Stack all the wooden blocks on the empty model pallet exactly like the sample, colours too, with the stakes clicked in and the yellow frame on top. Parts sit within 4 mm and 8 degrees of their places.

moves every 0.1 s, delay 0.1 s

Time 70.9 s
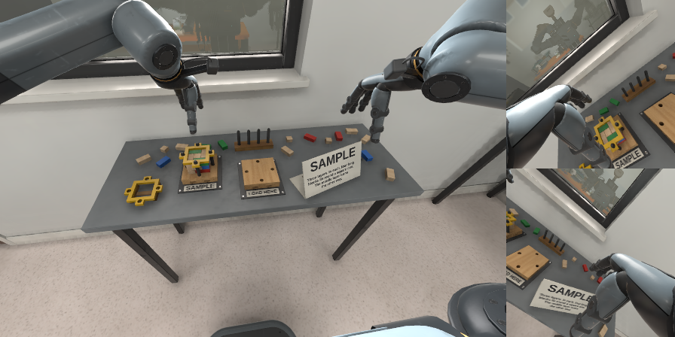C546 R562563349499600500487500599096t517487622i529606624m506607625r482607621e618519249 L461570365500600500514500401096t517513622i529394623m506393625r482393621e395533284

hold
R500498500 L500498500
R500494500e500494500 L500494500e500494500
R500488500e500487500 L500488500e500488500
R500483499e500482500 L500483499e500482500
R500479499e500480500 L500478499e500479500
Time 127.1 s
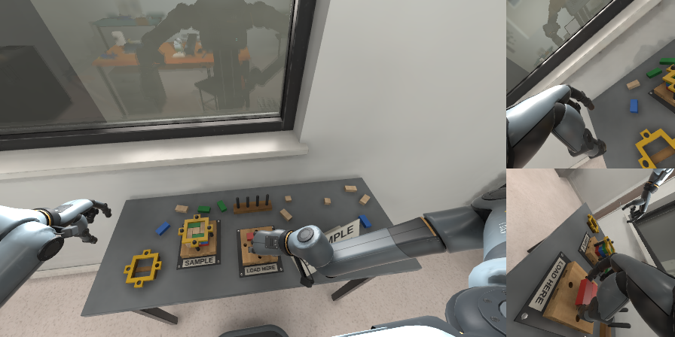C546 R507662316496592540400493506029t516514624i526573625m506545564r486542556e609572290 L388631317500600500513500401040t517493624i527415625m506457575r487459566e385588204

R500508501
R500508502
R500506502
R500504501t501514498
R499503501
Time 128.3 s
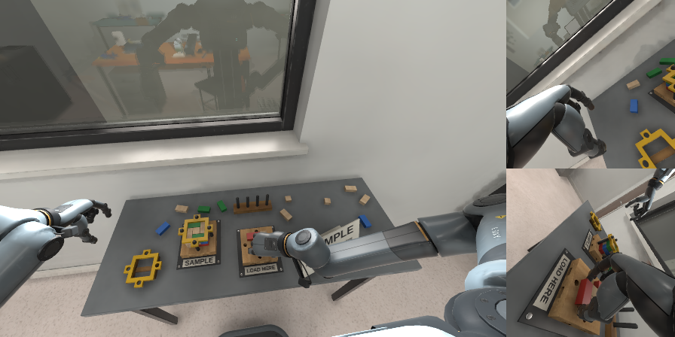C546 R506667317496591540400493506029t517514624i526573625m506545564r486543556e608576290 L388631317500600500513500401040t517493624i527415625m506457575r487459566e384588204

R500501500t500499500i500501500
Rt500499500i500502500
Rt500498500i500502500
Rt500498500i500503500
R500498500t500493500i501509500m500499504r500498504
R500496500t500495500m500499507r500497506
R501491500t500498500m500499507r500497507
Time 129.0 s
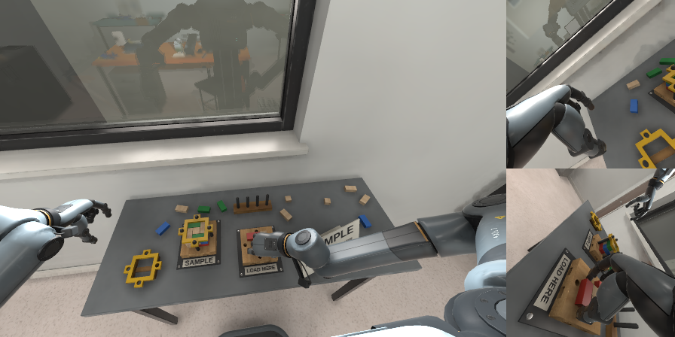C546 R506667317496591540400493506036t517509624i526579625m506544565r486542557e607576290 L388631317500600500513500401040t517493624i527415625m506457575r487459566e384588204

R501485501500501500500m500500506r500499506
R502479505498506500500m500500504r500500504
R506476510495512500500m500500503
R512476520492518500500r500500501e503475505
R518478529491522501500r500500501e503473504
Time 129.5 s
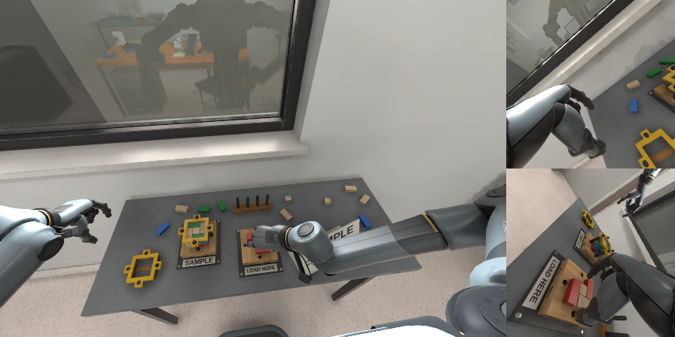C546 R508658319499593537401493515041t517507624i527585625m506543574r487540566e609569291 L388631317500600500513500401040t517493624i527415625m506457575r487459566e384588204

R523484534491523502500e505478499
R525489537491524502500
R526495537491524503500
R526501538491524504500
R525508536492523505500
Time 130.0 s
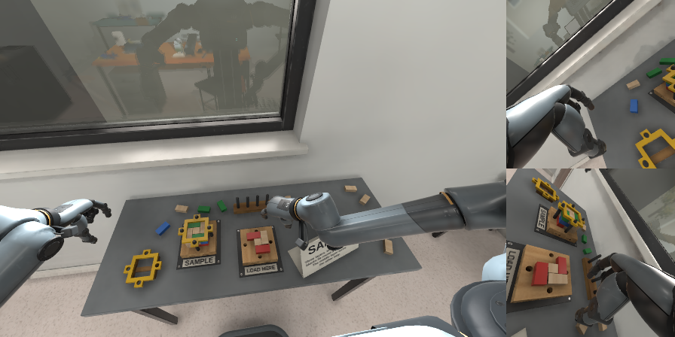C546 R520651336508598518417496556041t517507624i527585625m506543574r487540567e611558291 L388631317500600500513500401040t517493624i527415625m506457575r487459566e384588204

R524515534493522505500
R520523526494519504500
R514527519495516504500
R509527511497512503500
R505524505499507502500
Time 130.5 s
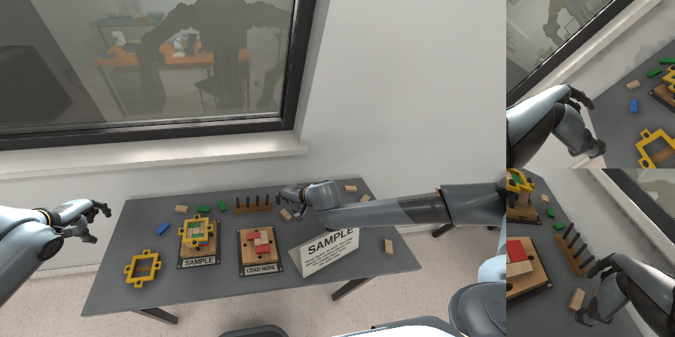C546 R531660352502600501445500583041t517507624i527585625m506543574r487540567e610563291 L388631317500600500513500401040t517493624i527415625m506457575r487459566e384588204

R502516502500504501500
R501509501e497506501
R500505500e498501502
hold
R500501500500500500500
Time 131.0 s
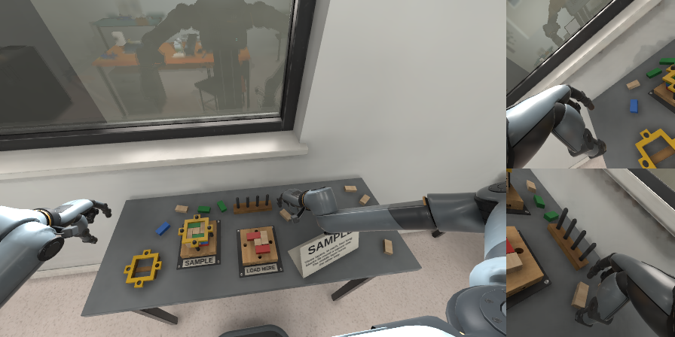C546 R533668354500600500451500587041t517507624i527585625m506543574r487540567e608569292 L388631317500600500513500401040t517493624i527415625m506457575r487459566e384588204

R500500500
hold
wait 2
R500503502i500499500
R500507503500501500500t500504500i499495500m500500499r500500499
R500510502t500499500i500499500m500500501r500501500
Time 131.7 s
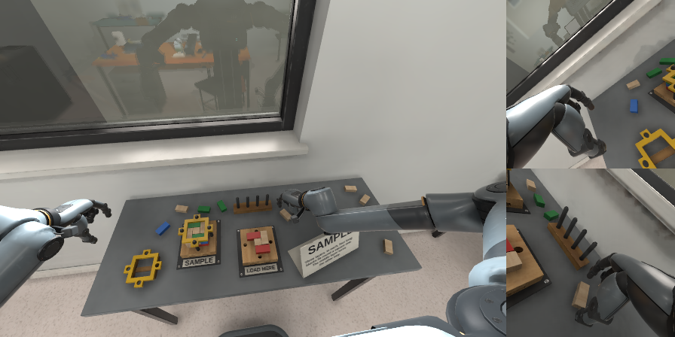C546 R533669354500600500451500587040t517507624i527584625m506543574r487540567e608570292 L388631317500600500513500401040t517493624i527415625m506457575r487459566e384588204

R500512501t500505500i500495500m500500499r500500499
R500510501t500499500i500503500m500500501r500500501
R500506500
hold
R500501500
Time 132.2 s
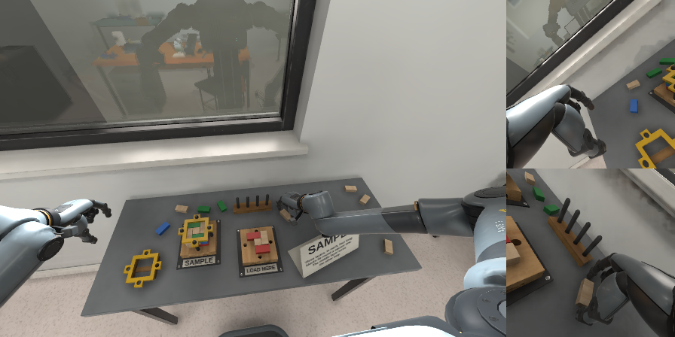C546 R533674355500600500452500588039t517509624i527584625m506543575r487540567e606574292 L388631317500600500513500401040t517493624i527415625m506457575r487459566e384588204

hold
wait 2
Rt500504500i500495500
Rt500510500i499490500
Rt500510500i499489500
Rt500508500i500495500
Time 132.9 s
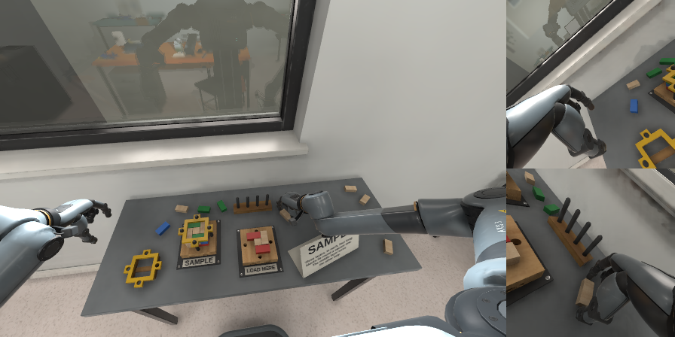C546 R533674355500600500452500588033t517512624i527580625m506543575r487540567e606574292 L388631317500600500513500401040t517493624i527415625m506457575r487459566e384588204

Rt500498500
Rt501503499i500493498m500500498r500500498
Rt501508499i499487498m500500497r500500497
Rt501512499i499488498m500500497
R500497500t501515498i499487498m500500497r500500497
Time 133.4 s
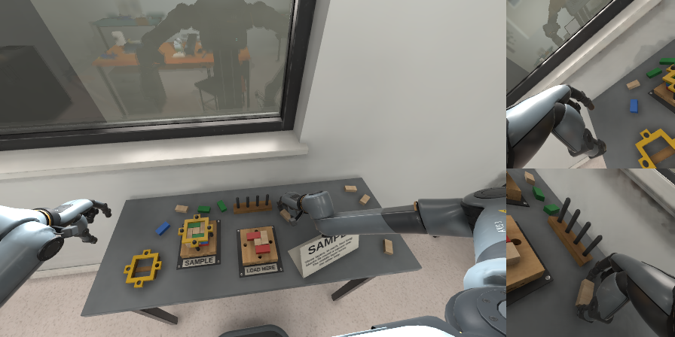C546 R533674355500600500452500588029t516514624i526574625m506544573r487540565e606574292 L388631317500600500513500401040t517493624i527415625m506457575r487459566e384588204

R500493500i499487497m500500497r500500497
R500485500i499486497m500500497r500500497
R499475499500501500500t503514498m500500497r500500497
R495466494500504500500
R489459487500507500500m500500497r500501497
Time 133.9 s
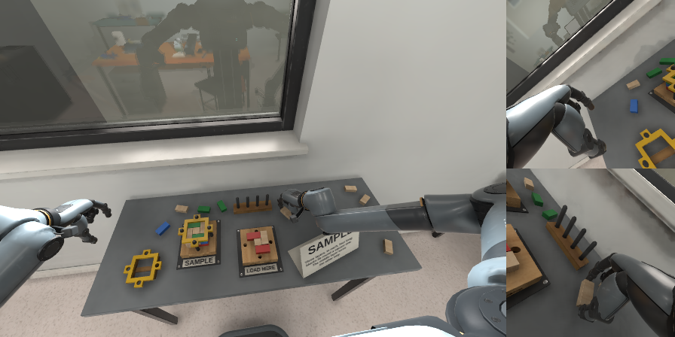C546 R533668354500600500453500588028t515515623i526574625m506544569r487540561e608570292 L388631317500600500513500401040t517493624i527415625m506457575r487459566e384588204

R480460478500510500500e504483500
R472468469499512500500m500500497r500501498e498493504
R467478462499513500500e493506507
R464488459500514500500e486519511
R463497458500514499500m500501499r500501499
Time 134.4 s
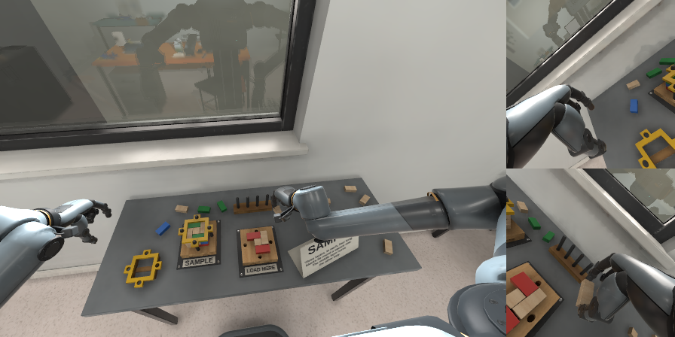C546 R521650341499600500470500595028t516515623i526574625m506544565r487541557e609565292 L388631317500600500513500401040t517493624i527415625m506457575r487459566e384588204

R463503458500514499500
R466508461500513499500
R470512465500511500500e466536510
R477515473500510500500
R484516481500508500500
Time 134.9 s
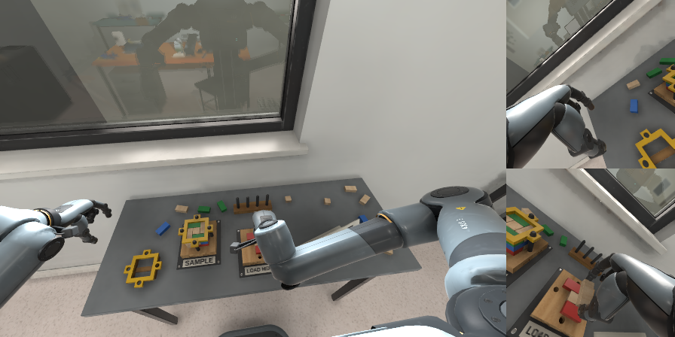C546 R503652320500600500495500600028t516515623i526574625m506545564r486542557e594583299 L388631317500600500513500401040t517493624i527415625m506457575r487459566e385588204

R490515488499506500500
R495511494
R498506498500502500500
R500503500
hold
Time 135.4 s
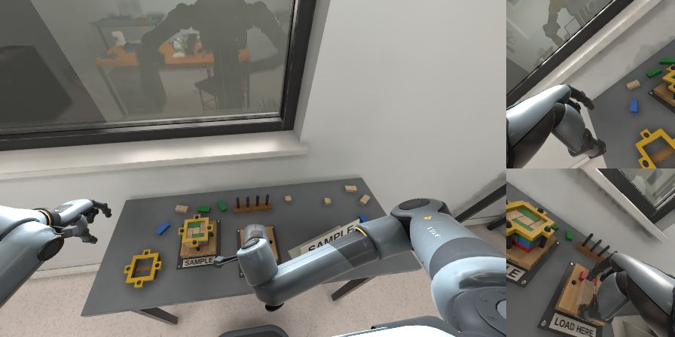C546 R498658314500600500504500600028t516515623i526574625m506545564r486542557e586592298 L388631317500600500513500401040t517493624i527415625m506457575r487459566e384588204

hold
hold
hold
R500506500500501500500
R499511501500502500500
R500510501
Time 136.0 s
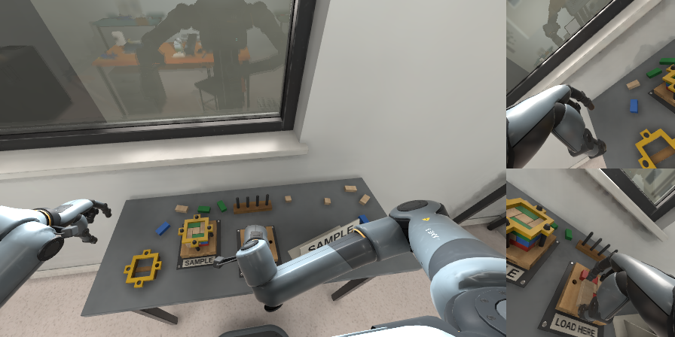C546 R498660314500600500506500600028t516515623i526574625m506545564r486542557e586593298 L388631317500600500513500401040t517493624i527415625m506457575r487459566e384588204

R500507500
R501507500
R501508500
R502508500t504514498e499500501
R502507500
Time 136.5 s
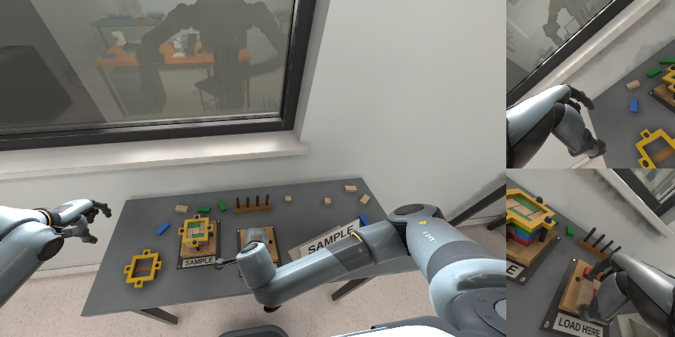C546 R498664314500600500507500600028t516515623i526574625m506545564r486542557e585595297 L388631317500600500513500401040t517493624i527415625m506457575r487459566e384588204

R502504501
R501503500
R501502500
hold
R500501500
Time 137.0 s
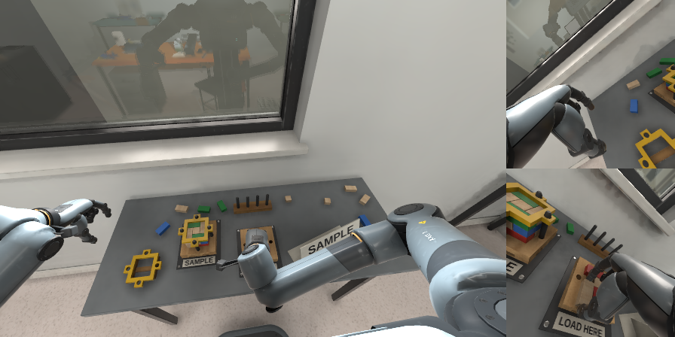C546 R498666314500600500507500600028t517515624i526574625m506545564r486542557e585595297 L388631317500600500513500401040t517493624i527415625m506457575r487459566e384588204

R500501500
hold
Rt501514498
hold
hold
Rt501507500i499493499
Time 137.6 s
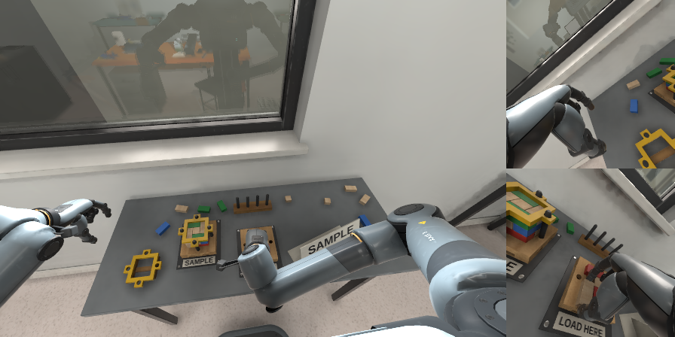C546 R498667314500600500507500600028t517515623i526574625m506545564r486542557e585595297 L388631317500600500513500401040t517493624i527415625m506457575r487459566e384588204

R500501500t501500500i500499500
Rt501499500i500501500
Rt501499500i500502500
Rt501498500i500502500
Rt500497500i500503500
Rt500498500
Rt500501500i500503500m500499503r500499503
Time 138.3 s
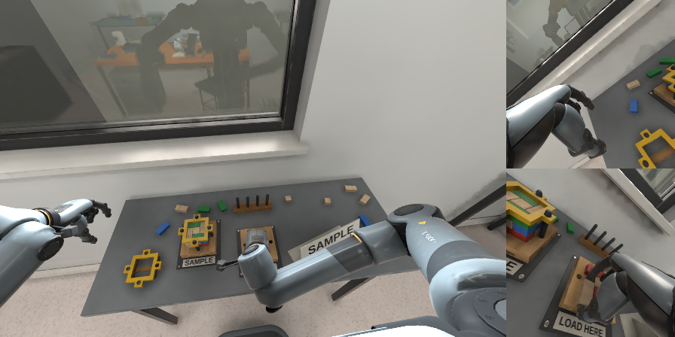C546 R498667314500600500507500600033t517511624i526577625m506545564r486542557e585595297 L388631317500600500513500401040t517493624i527415625m506457575r487459566e384588204

R501498499504500500500m500499505r500499505
R501496498511500501500i500501500m500500506r500499505
R501495497516500502500m500500506r500499505
R502496496517500502500m500500505r500499505e496506496
R502497498513500501500m500500504e496503499
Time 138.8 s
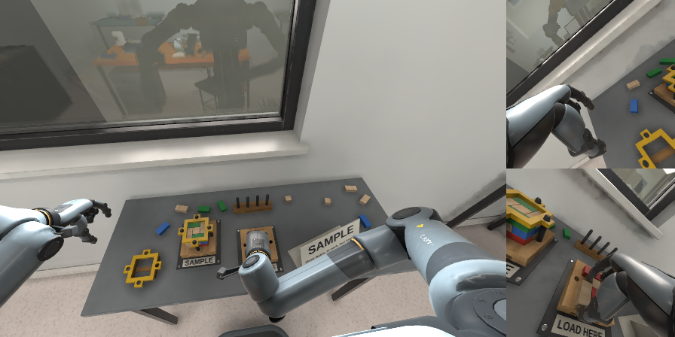C546 R499665314498599514507486599033t517512624i527580625m506544570r487541562e585597295 L388631317501600500513500401040t517493624i527415625m506457575r487459566e384588204

R501498503
R499500507r500500501
R499500509500500500500m500500501
R499500508
R500500506
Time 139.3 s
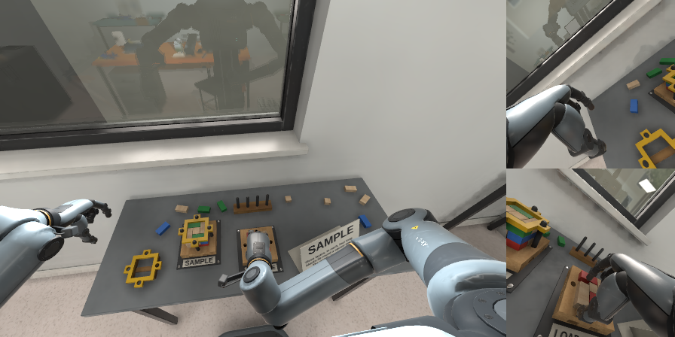C546 R499665316497597525508475597033t517512624i527580625m506544574r487540566e584597295 L388631317500600500513500401040t517493624i527415625m506457575r487459566e385588204

R500500504
hold
R500500501
hold
hold
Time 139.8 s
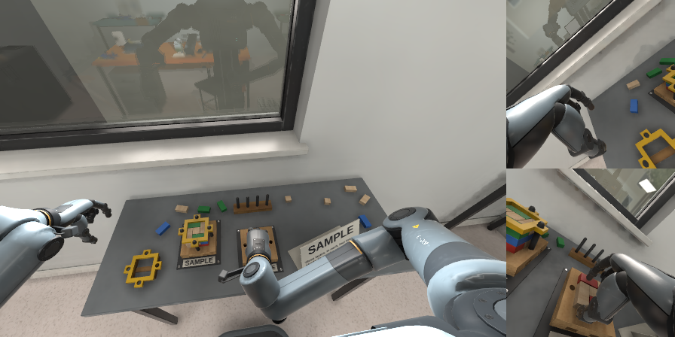C546 R499665318497597525507475597033t517512624i527580625m506544575r487540566e584597296 L388631317500600500513500401040t517493624i527415625m506457575r487459566e385588204

hold
R500499498t499498500i500503500
R500497497501500501500
R501493497t500498500
R502489499500500500500
R505483504499501500500e507490504
